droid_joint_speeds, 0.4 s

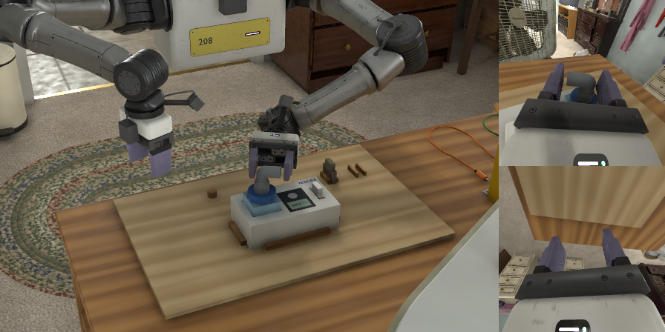R joints 120 54 -123 102 -74 78 114, 517 -329 186, 0 0 -100, 95 31 0, 63. L joints 87 10 -114 100 -22 -66 -62, 580 -114 152, 86 -51 5, -51 -86 1, 55. Torso joints 450. Base. Camera 1638 -592 883, -78 32 -53, 38 92 0

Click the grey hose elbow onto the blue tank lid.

[0.00, 0.00, 0.00, 0.00, 0.00, 0.00, 0.00, 0.33, 0.03, 0.10, 0.00, 0.26, 0.02, -0.15, -0.08, 0.42, 0.001, 0.000, 0.000, 0.000]
